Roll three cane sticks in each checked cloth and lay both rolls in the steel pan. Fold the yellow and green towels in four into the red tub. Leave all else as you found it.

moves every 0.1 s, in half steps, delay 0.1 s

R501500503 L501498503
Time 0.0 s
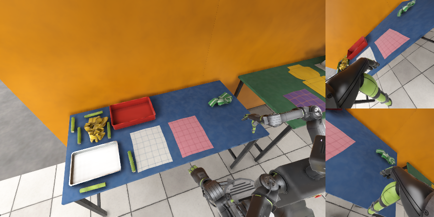C549 R654735415501600500475500597096t515488623i521606624m504606625r487607622l472604602e734695409 L549729319500600500526500403096t515512623i521394624m504394625r487393622l472396602e591727252

R501496503 L501494503
R502484501e498486499 L501484503e500486500
R502470501e498470499 L502470501e500470500
R503458503e498458499 L502456501e500460500
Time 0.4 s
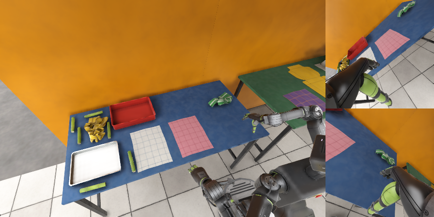C549 R653731415501600500475500597096t515488623i521606624m504606625r487607622l472604602e734692409 L549726319500600501526500403096t515512623i521394624m504394625r487393622l472396602e591724252

R503450503e497454497 L503448503e497454503
R502450501e497456497 L501448503e497456503
R502460501e496462499 L501458503e497462501
R501464503e496462500 L502462501e500464500
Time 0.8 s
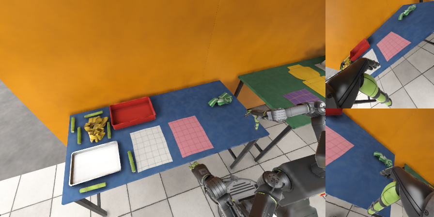C549 R654722415501600500475500597096t515488623i521606624m504606625r487607622l472604602e734685409 L549716319500600501526501403096t515512623i521394624m504394625r487393622l472396602e591716253

R501460503e496460500 L502458501e500460500
R501458503e496458499 L502456501e500458500
R502460501e496460499 L503458503e500462500
R502460501e496460499 L503460503e499462502
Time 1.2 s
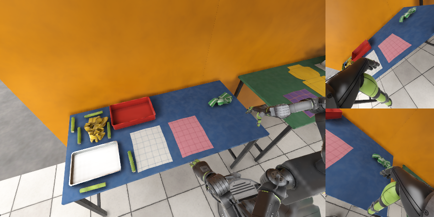C549 R654714415501600500475500597096t515488623i521606624m504606625r487607622l472604602e734676409 L549708319500600501526500403096t515512623i521394624m504394625r487393622l472396602e591707252

R502460501e498460499 L502460501e500462500
R501460503e497462501 L502460501e500462500
R502464501e497462501 L502462501e501462498
R502474501e497466503 L501472503e503466497
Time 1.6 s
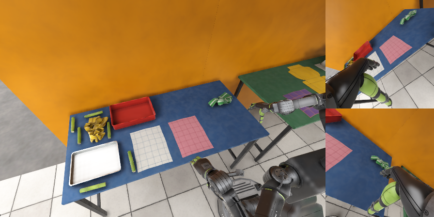C549 R653705415501600500475500597096t515488623i521606624m504606625r487607622l472604602e734667409 L549699319500600501526500403096t515512623i521394624m504394625r487393622l472396602e591699252

R504488501e497480501 L502484501
hold
R502498501 L502498501
hold
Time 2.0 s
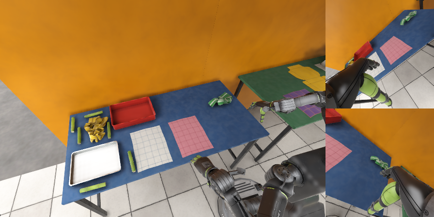C549 R654703415501600500475500597096t515488623i521606624m504606625r487607622l472604602e734663409 L549697319500600500526500403096t515512623i521394624m504394625r487393622l472396602e591694252

hold
hold
B500501500
B500505500
B499509500
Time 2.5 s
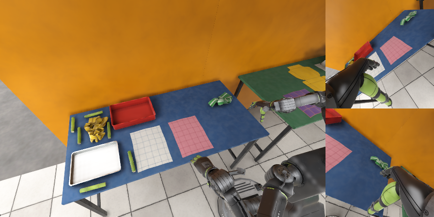C549 R653703415501600500475500597096t515488623i521606624m504606625r487607622l472604602e733663409 L549697319500600501526500403096t515512623i521394624m504394625r487393622l472396602e590695252

B499513501
B499517501
L502498501 B499521501
B498524501
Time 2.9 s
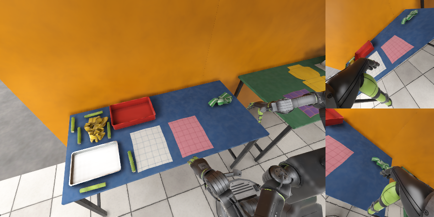C549 R648703413501600500475500597096t515488623i521606624m504606625r487607622l472604602e728663407 L543697317500600501526500403096t515512623i521394624m504394625r487393622l472396602e586695250

B498527502
B498531502
B498535502
B498538502
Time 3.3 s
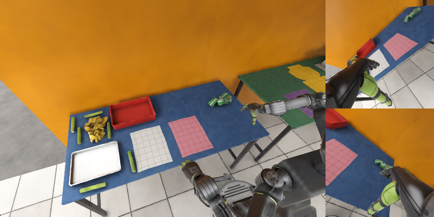C549 R637703409501600500474500597096t515488623i521606624m504606625r487607622l472604602e717663404 L533697312500600501526500404096t515512623i521394624m504394625r487393622l472396602e575695246

B498541502
B497544502
B497546502
B497548502
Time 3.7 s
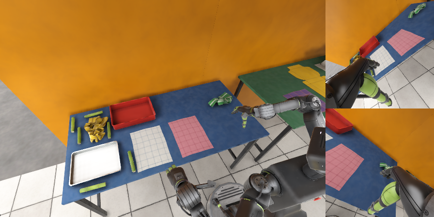C549 R619703404501600500474500597096t515488623i521606624m504606625r487607622l472604602e699663399 L515697306500600501527500404096t515512623i521394624m504394625r487393622l472396602e559695240

B497551503
B497554503
B497556503
B496557503
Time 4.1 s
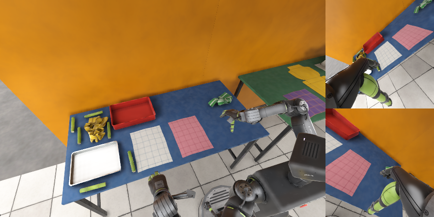C549 R594703395501600500473500596096t515488623i521606624m504606625r487607622l472604602e671663390 L492697296500600501528500404096t515512623i521394624m504394625r487393622l472396602e532695229

B496558503
B496560503
B496561503
B496561503
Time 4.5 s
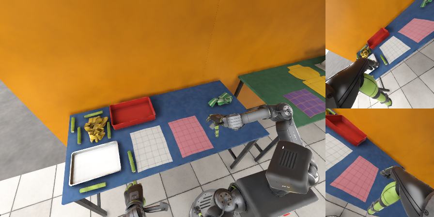C549 R572703387501600500472500596096t515488623i521606624m504606625r487607622l472604602e653663384 L470697288500600501528500404096t515512623i521394624m504394625r487393622l472396602e515695222

B496562503
B496562503
B496562503
B496562504
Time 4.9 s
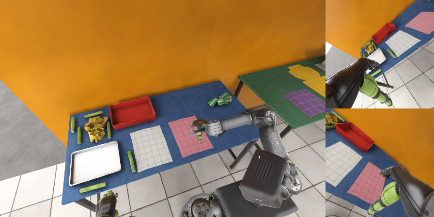C549 R542703376501600500471500596096t515488623i521606624m504606625r487607622l472604602e620663372 L441697276500600501529500404096t515512623i521394624m504394625r487393622l472396602e484695209

B496561504
B497560503
B497559503
R503500503 B496558503
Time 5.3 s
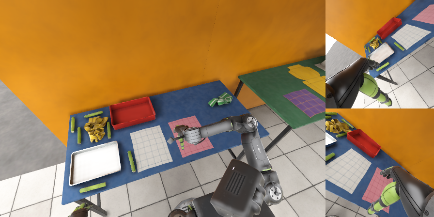C549 R516702366501600500470500595096t515488623i521606624m504606625r487607622l472604602e594663364 L417697265500600501530500405096t515512623i521394624m504394625r487393622l472396602e459694199

B496556503
B497555502
B497553503
B497550503
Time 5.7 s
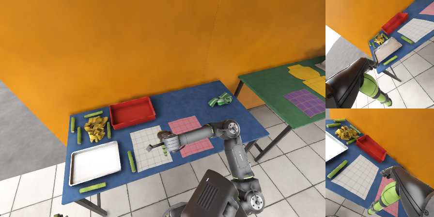C549 R495703358501600500469500595096t515488623i521606624m504606625r487607622l472604602e576663357 L396697256500600501531500405096t515512623i521394624m504394625r487393622l472396602e443694192

B497547503
B497545502
B497543502
B497540502
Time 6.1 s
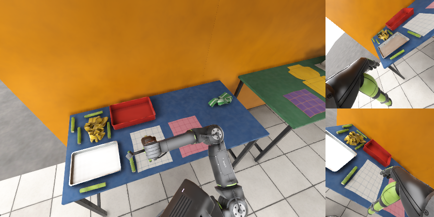C549 R473703349501600500469500595096t515488623i521606624m504606625r487607622l472604602e551663348 L375697246500600501532500405096t515512623i521394624m504394625r487393622l472396602e419694181

B498536502
B498533502
B498530501
B498526501
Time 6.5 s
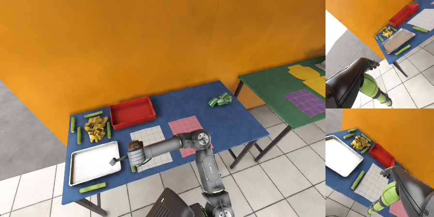C549 R459703344501600500468500595096t515488623i521606624m504606625r487607622l472604602e540663344 L362697240500600501533500405096t515512623i521394624m504394625r487393622l472396602e409694176

B499522501
B499519501
B499515501
B499511501
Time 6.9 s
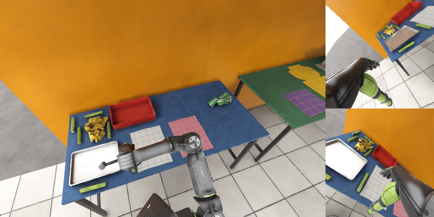C549 R450703340501600500468500595096t515488623i521606624m504606625r487607622l472604602e530663340 L352697236500600501533500406096t515512623i521394624m504394625r487393622l472396602e400694172

B500507500
hold
hold
hold
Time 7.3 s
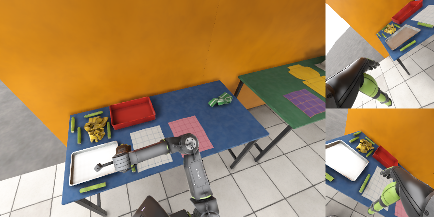C549 R446703338501600501468500595096t515488623i521606624m504606625r487607622l472604602e527663339 L349697234500600501533500406096t515512623i521394624m504394625r487393622l472396602e397694171

hold
hold
hold
R502500501
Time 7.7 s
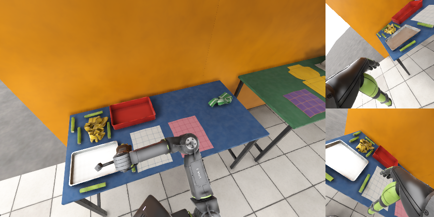C549 R447703339501600500468500595096t515488623i521606624m504606625r487607622l472604602e527663339 L349697235500600501533500406096t515512623i521394624m504394625r487393622l472396602e397694171

R503502499496500500500
R502506494491500501500
R502512488489500502500e499502502
R500516483484500502500e502502501
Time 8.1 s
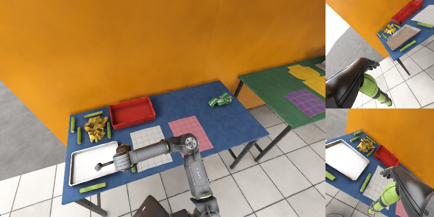C549 R446704337500600496468504595096t515488623i521606624m504606625r487607622l472604602e527664339 L349697235500600501533500406096t515512623i521394624m504394625r487393622l472396602e397694171

R498520478478500502500e499504502
R498522471473500502500e500508504
R499522465469500503500e502510507
R499522459464502503500e502514507
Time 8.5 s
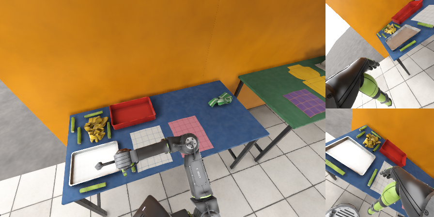C549 R446708332499598482468517593096t515488623i521606624m504606625r487607622l472604602e528664340 L349697235500600501533500406096t515512623i521394624m504394625r487393622l472396602e397694171

R498520454459504506500e503514508
R496518449453506505500e505514508
R496512445449508504500e503514508
R495506440447508505500e503516508
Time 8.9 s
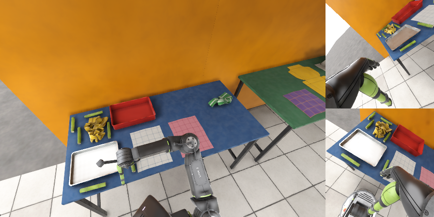C549 R445712320495588453469543585096t515488623i521606624m504606625r487607622l472604602e529667342 L349697235500600501533500406096t515512623i521394624m504394625r487393622l472396602e397694171

R494496440442512505500e505520510
R492486439438516504500e506522511
R490476443437518503500e506524511
R486466447433522502500e506526511
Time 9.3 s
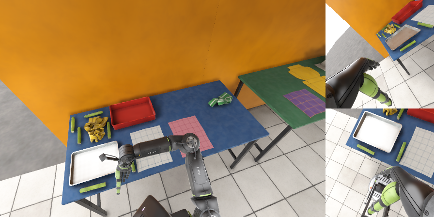C549 R442711306486560422474574562096t515488623i521606624m504606625r487607622l472604602e531671344 L349697235500600501533500406096t515512623i521394624m504394625r487393622l472396602e397694171

R483454457429524500500e507522509
R478446468425528499500e509524510
R475438482422530497500e511528511
R473434498420532495500e509528510
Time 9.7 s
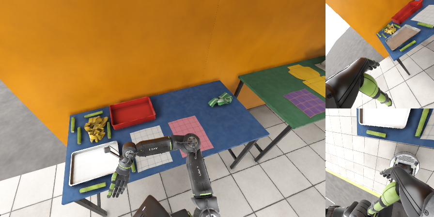C549 R437700295469514406481596520096t515488623i521606624m504606625r487607622l472604602e533676346 L349697235500600501533500406096t515512623i521394624m504394625r487393622l472396602e397695171

R468432516418536490500e509530510
R465434536417538487500e509532510
R464440555417538483500e512530509
R465450574416538480500e510530508
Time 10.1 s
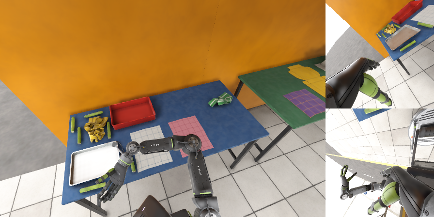C549 R429684298444463426485593465096t515488623i521606624m504606625r487607622l472604602e536683348 L349697235500600501533500406096t515512623i521394624m504394625r487393622l472396602e397695171

R464464591414538479500e514532508
R463480606413540477500e510530506
R462496618411542474500e509532505
R463514627414544473500e502538505
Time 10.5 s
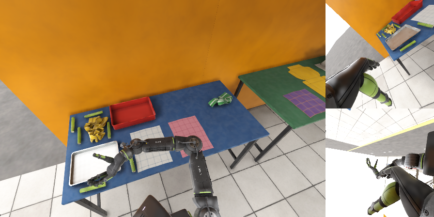C549 R419675319421442479480556420096t515488623i521606624m504606625r487607622l472604602e538689350 L349697235500600501533500406096t515512623i521394624m504394625r487393622l472396602e397695171

R463534634415546471500e499538504
R465554634418548468500e489538502
R470572621424546464500
R477582598434540461500
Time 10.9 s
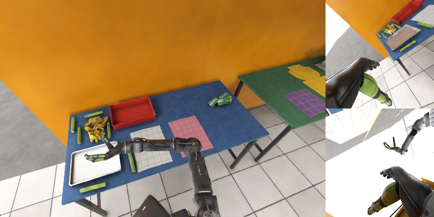C549 R411683350414467540456507410096t515488623i521606624m504606625r487607622l472604602e538696351 L349697235500600501533500406096t515512623i521394624m504394625r487393622l472396602e397695171

R484586575442534460500e474542496
R490586552447526460500e470540495
R497588529451518460500e471540493
R503586510454512458500e469534492
